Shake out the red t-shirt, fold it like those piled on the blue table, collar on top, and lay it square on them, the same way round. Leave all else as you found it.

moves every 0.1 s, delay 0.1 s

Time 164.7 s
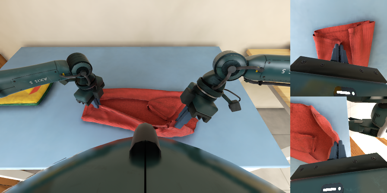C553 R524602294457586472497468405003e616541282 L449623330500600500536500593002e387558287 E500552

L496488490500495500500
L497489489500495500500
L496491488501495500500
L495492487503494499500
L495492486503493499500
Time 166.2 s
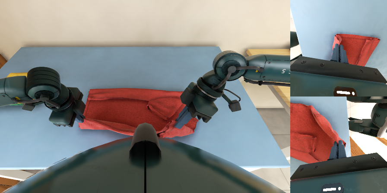C553 R524602294457586472497468405003e616541282 L442614307500599512506488599002e373553269 E500552

hold
hold
hold
hold
hold
R502496504499500500500 L499498502497500500500
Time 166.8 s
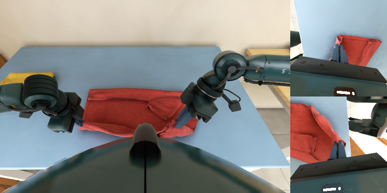C553 R524602294457586472497468405003e616541282 L442615304500599514504486599002e373553267 E500552

R504493509498501501500 L498497504494500500500
R504493512 L498497506493500500500
R504495512498501501500 L498498506492500500500e504497509
R503496513498502502500 L499498506492500500500e505495511
R503498514 L499499507493500500500e505497510
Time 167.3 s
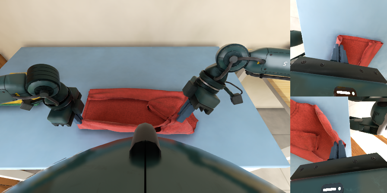C553 R526599300455585471495465406003e616541282 L441613307500600502504498600002e375552272 E500552

R503499514499501501500 L499499507493500500500e505503508
R501499515498502501500 L499500508492499500500e506502510
R500500516494503498500e491497511 L500500508491500500500e509502513
R500502518490504495500 L500501509489500500500e510503514
R500504519489505494500 L500503509488500500500
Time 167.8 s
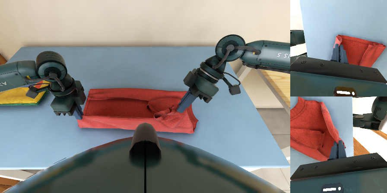C553 R527599308455583466491458410003e612540287 L441613311500599486504514599002e379553278 E500552

R500507520489505493500 L500503510488500500500
R500509521489505493500 L500503511488500500500
R499510522489505494500 L500505511488500500500
R500512524490505494500 L500506512488500500500
R500512523490505494500 L500505512489500500500
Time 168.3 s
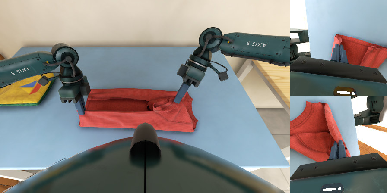C553 R527603319460579454478443421003e603542295 L441615317500594466504534594002e385555285 E500552

R500507513494503496500 L500503507494500500500
R500502504
hold
hold
hold
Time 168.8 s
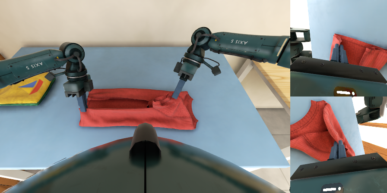C553 R527606325463577449471438427003e596545299 L441616320500590456504544590002e390557289 E500552

hold
hold
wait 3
R500507506499502495500 L500503504497500500500
R499515512499504490500 L500506508495500500500
R499518513499505488500 L500508509495500500500
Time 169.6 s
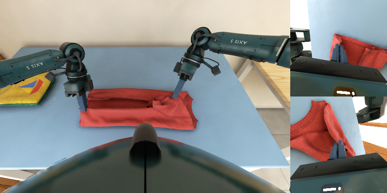C553 R527607326464578449469438428003e594545300 L441617321500589455504545589002e390557290 E500552

R499516511499505488500 L500507507496500500500
R499516510500505488500 L500506505496500500500
R499516509500505488500 L500507505496500500500
R499516507501505488500 L500507504497500500500
R499515506502505488500 L500507503498500500500
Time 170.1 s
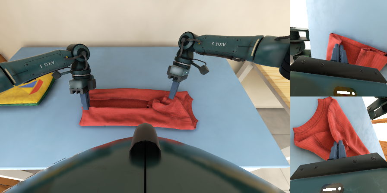C553 R526617332478584450449446433003e584546305 L441621325500585448504552585002e396560294 E500552

R499514506502506488500 L500506502
R499513505502506489500 L500506502499500500500
R499509502501503493500
L500501500
hold
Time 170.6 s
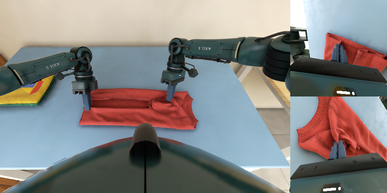C553 R526624334491588453434460437003e576547308 L441624326500584445504554584002e399561295 E500552

hold
hold
R501502502 L500501501
R502503504500501500510 L500501502500500500510
R502502504 L500500502
R501499503500500500522 L500499501500500500523
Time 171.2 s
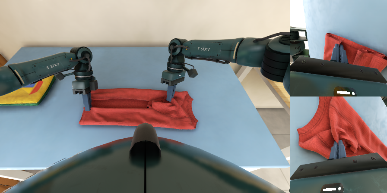C553 R526624335491588453433460437006e576547308 L441624326500584446504554584002e399561295 E500552

R501498502 L500498501
R501497502 L500497503500500500507
R501494503502501497500 L500494506502501500500
R501491505504503495500 L500491508504501499500
R501487506504504494500 L500488511505502499500
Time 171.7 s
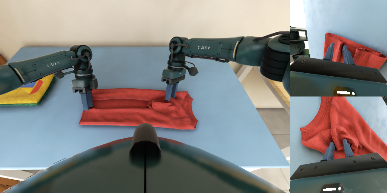C553 R527623337492589454432462437028e575546308 L441623328500585447505553584027e400561296 E500552

R501484507504504494500 L500485512506502499500
R500483508504504494500e497482501 L500484510506502499500
R500483509505505494504 L499484508505503499505
R499484511505509495500 L500485504506507498500
R497486512506513496503 L502486502508511496506
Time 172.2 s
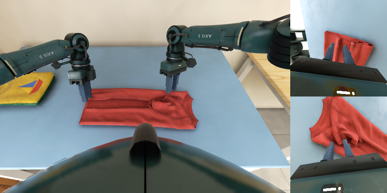C553 R527614341499593462424475440032e574538309 L441614333500590456509544589029e398556296 E500552

R493487512507515496500 L503487500509513495500
R489487513507515496500 L504487499509513496503
R486487515506515496500 L505487499509513496500
R484487517506515496505 L507488498508514495500
R482487519507515496500 L507488497508514495500
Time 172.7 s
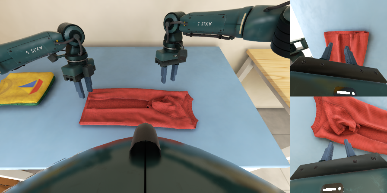C553 R522607348499597474408488462035e571532309 L443607333498596472534527590038e392552293 E500552

R482489518507514496500 L507489496508512496500
R489494510504509497500 L504493498505507498500
R497498503 L502498500502502499503
R500500501 L501500500500500500500
hold
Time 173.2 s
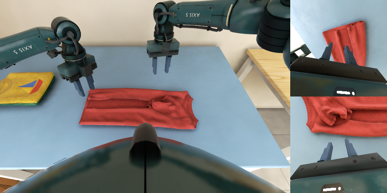C553 R516602355500598482402497480040e563529310 L446602332500599483550515585041e389550291 E500552

hold
hold
R500507481503502500494
R500513462505505500489
R500514457505506500500
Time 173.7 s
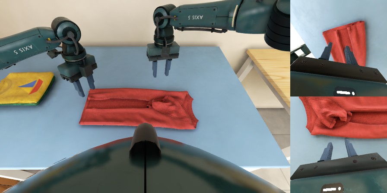C553 R516604350500599485402497482035e566528309 L446602332500598482550515585041e390550291 E500552

R500514461505506500493
R499515466505506500500
R500515472505506500494
R500514480505505499500e502493498
R500513488505505499500
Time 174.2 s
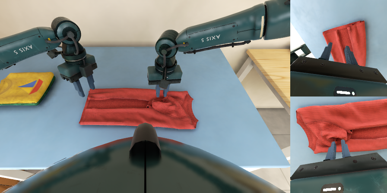C553 R515612331499600496400499493018e577523306 L446602332500598483550515585041e389550291 E500552

R500515495503503500500
R500516500501501500500
R500516503
R500516504
R500516504
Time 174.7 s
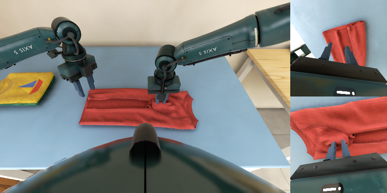C553 R515622330500600500400500497018e575526307 L446602332500598483550515585041e389550291 E500552

R500514504
R500510503
R500507503
R500504502
R500501501
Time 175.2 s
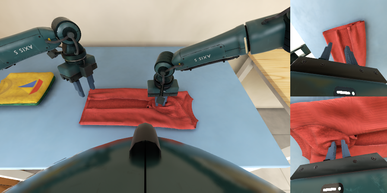C553 R515627331500600500400500497018e574530308 L446602332500598483550515585041e389550291 E500552

R500496501
R500491502
R499484502
R499479502
R500478503
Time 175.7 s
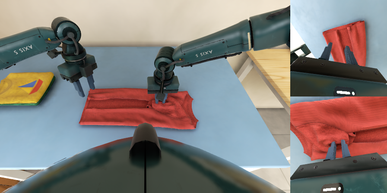C553 R515621332500600500400500497018e574528308 L446602332500598483550515585041e389550291 E500552

R500480505500500500506
R498482508500502500500
R495485511500504500507
R490487517500504500500
R487488523500504500506
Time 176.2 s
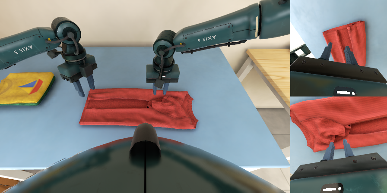C553 R513611337500600500400500500029e575523307 L446602332500598483550515585041e389550291 E500552

R483489528500504500500
R480489532500504500505
R477490535500503500500
R477491535500503500500
R486495522
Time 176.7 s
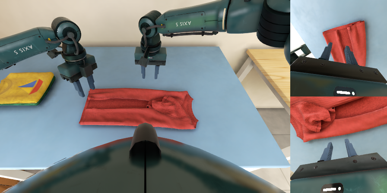C553 R502605356500600499400500508040e557528310 L446602332500598483550515585041e389550291 E500552

hold
R501500501
hold
hold
B500504503
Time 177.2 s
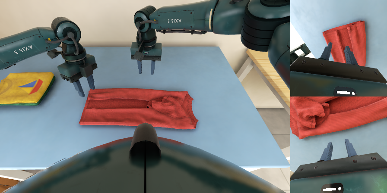C553 R501605358500600500400500508040e555529310 L446602332500598483550515585041e389550291 E500552

B501510509
B501517515
B501524520
R499500500 L499500500 B501529524
B501532526
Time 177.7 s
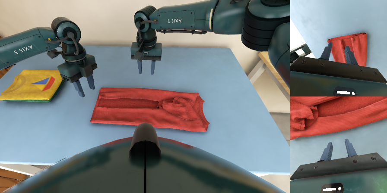C553 R501605358500600500400500508040e555529310 L446602332500598483550515585041e389550291 E500552

B501532527
B501531527
B501529525
B501525521
B501520516
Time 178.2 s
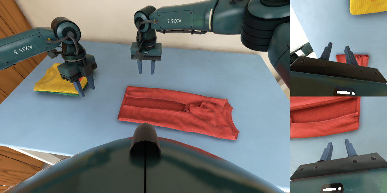C553 R501605358500600500400500508040e555529310 L446602332500598483550515585041e390550291 E500552

B501513511
B501506505
hold
hold
hold
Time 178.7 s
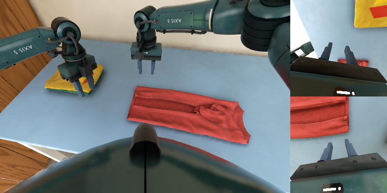C553 R501605358500600500400500508040e555529310 L446602332500598483550515585041e389550291 E500552

hold
R498503500 L507503498501507499500
R497506499499501500500 L515506495502514499500
R496507499499502500500 L519508494503516499500
R496507499 L518508495503516499500
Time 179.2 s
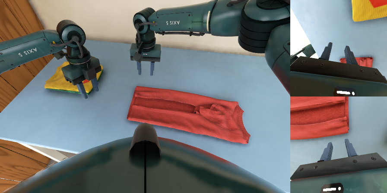C553 R500607358500600499400500509040e554530310 L450604330499599485561513578041e391551292 E500552

R496507499500502500500 L517507495503516499500
R496507499 L518507494503516499500
R496507499499501500500 L518508494502516499500
R495506499499501500500 L518508495502516499500
R495506499500502501500 L518507495503516499500
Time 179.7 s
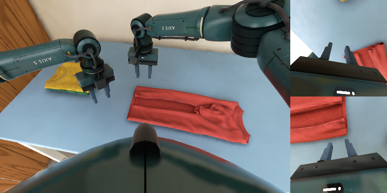C553 R497611357500600498401501512040e551533310 L461609327497600491584507553041e396554295 E500552

R496507499500502501500 L518507494503516499497
R497507499499501500500 L517507494503516499500
R496507499499501500500 L517507495503516499500
R495506499499502500500 L517507495502516499500
R496506499 L518507494502516498500
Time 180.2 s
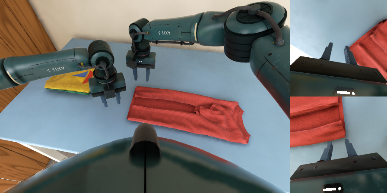C553 R495614356500600497401500515040e549535310 L469612324497600498596504528038e400556298 E500552

R496507499500501500500 L518507494503516498500
R496507499500502500500 L518507494503516499500
R496506499 L518507495503516499500
R496506499499501500500 L518507495503516499500
R496507499499502500500 L517508494502516499500
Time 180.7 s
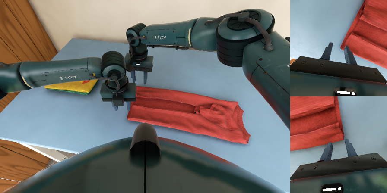C553 R493618356500600496402500518040e546538310 L479616321499600504600501497038e405558300 E500552

R496507499 L516507495502515499500
L510504497502509499500
R499501499
hold
hold
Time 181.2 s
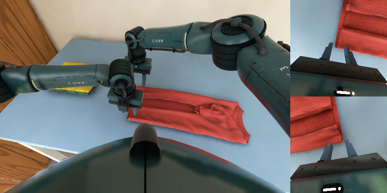C553 R492620355500600495402501520040e544540310 L485619319502600507598500480038e409559302 E500552

R497508499500500499500 L500507500498500499500
R493515497500500497500 L500515499497500498500
R493517496500500496500 L500516498497500497500
R495513497501500497500 L500512499498500497500
R498511498 L501510499
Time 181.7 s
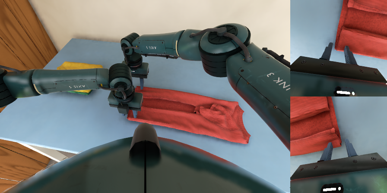C553 R489626354504600495402505519040e538544309 L485625318506600503598495480038e408563300 E500552

R500508500 L500508500
R500506501 L500506500
R500505500 L500505500
hold
hold
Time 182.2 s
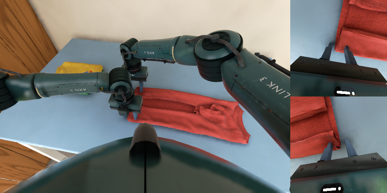C553 R489629354504600496402505520040e538547308 L485627318506600503598495480038e408564300 E500552

hold
R500502500
hold
R500502500
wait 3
R501502500500500500496 L500502500499500500496
R502501500500500500491 L501502500499500500492
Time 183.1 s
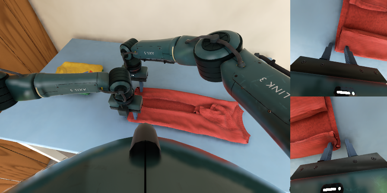C553 R489630354505600496402505520036e538547308 L485627318507600502598494480035e408564300 E500552

R502501500 L502502500500499501500
R502502500500500500495 L502502500500499501494
R503501500 L502502500
R503501500500500500494 L502502500500500501496
R503502500 L502502499
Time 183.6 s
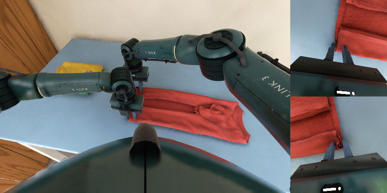C553 R491629354505600496402506519020e539546309 L487627318506600502598495480020e410564301 E500552

R502502500500500501495 L502502500500500500495
R503502500 L503502500
R503502499500500500492 L503502499500500500492
R504502499500501500492 L504502499500500500492
R505502499 L504502499
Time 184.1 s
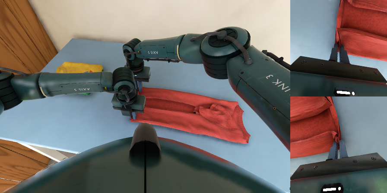C553 R492629353504600496402505520007e541545309 L488627318506600502598494480007e411564301 E500552

L503502499
R503502500 L502502499
hold
hold
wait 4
R504492499499500499500 L504492499501500500500
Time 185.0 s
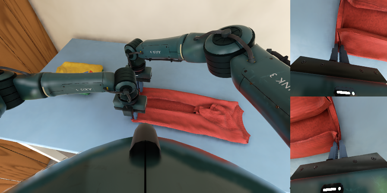C553 R493629353504600496402505520007e543545310 L489627318506600502598494480006e412564301 E500552

R507481498498500499500 L507482499502500499500
R508476499497500499495 L508477499503500498495
R509477498497500499500 L509477498503500498500
R509478498497500499500 L510478498503499498500
R511478497497500499500 L511478498503500498500
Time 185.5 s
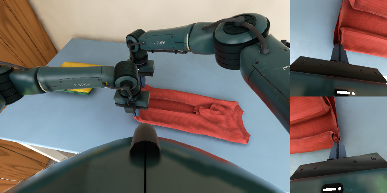C553 R497619352506599492402508520004e548537310 L493617316509599507598493480004e413560303 E500552

R511479497498500500500 L511479498502500499500
R512480497498501502500 L512480497502500501500
R514480496498501503500 L514480497502500502500
R515480496498501503500 L515480497502501503500
R516481496498501503500 L516481497502501503500
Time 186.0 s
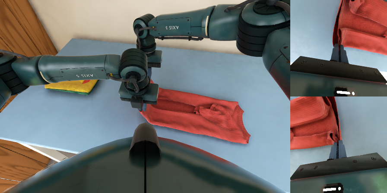C553 R503608351504599488402506520004e556531310 L499606315508599511598494480004e419556306 E500552

R517482496498500503500 L517481496502500502500
R518482495498500503500 L518482495502500502500
R518484495498501503500 L517483496502501502500
R511491497 L511490498
R503497499 L503497499501500500500
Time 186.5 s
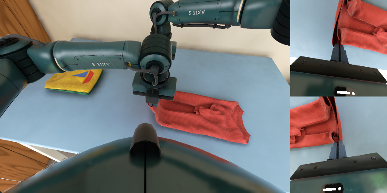C553 R513598348497599485402501522004e570525308 L509596312504599515598500478004e432549311 E500552

hold
L499501500500500500500
hold
hold
L500500500
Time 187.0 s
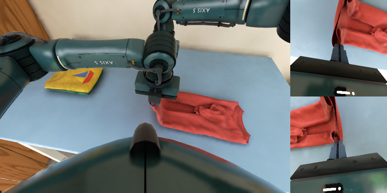C553 R513597348497599485402501522004e570525308 L509596312503599515598500479004e432549310 E500552

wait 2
B500498500
B499494500
B497489500
L501500500 B496485499
B496480499
B495476500
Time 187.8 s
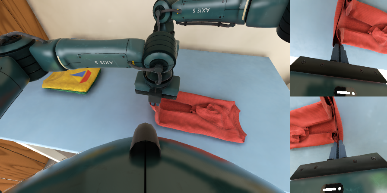C553 R513597348498599485402501522004e571525308 L509596312504599515598500479004e433549310 E500552

B494473500
B493470499
B493467499
B493465500
B492464500
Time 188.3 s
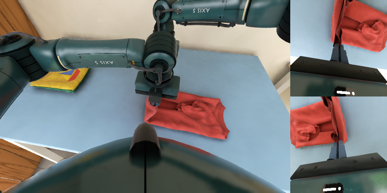C553 R513597348498599485402501522004e570525308 L509596312504599515598500479004e432549311 E500552

B492464499
B492465499
B492466499
B493467499
B494469499
